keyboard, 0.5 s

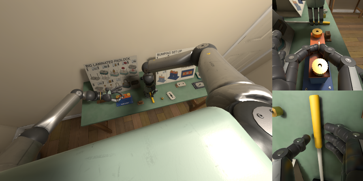R 135 718 396, 21 98 -3, -95 20 -22, 28, tips 0 -24 144, 23 22 146, 0 22 147, -23 23 147. L -115 648 344, 94 31 17, 17 4 -98, 0, tips 0 10 143, 23 -78 145, 0 -3 144, -23 -78 145. Base. Head -16 58. Camera 1600, 0 85 52, 100 0 0

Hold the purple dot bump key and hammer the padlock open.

R> d3 f3 i3 q1 j9 x1 thumb 0 -2 1 index 0 1 0 middle 0 1 0 ring 0 1 0
